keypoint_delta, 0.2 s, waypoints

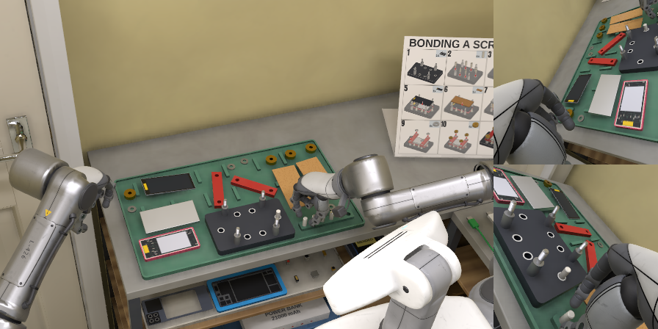R 190 1158 1042, -4 100 3, -76 -5 65, 9, tips 16 33 134, 16 69 136, 7 47 80, -11 43 71. L -248 1050 927, 0 100 0, -43 0 -90, 36, tips 13 -14 127, 16 -87 128, 7 -47 80, -11 -44 71. Base. Camera 2049, 3 69 72, 100 -5 0

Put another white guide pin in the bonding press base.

R500506500494499505505500496t501505500i501494500m499500500r500500500 L500500500t500500500i500500500m500500500r500500500 B500500500
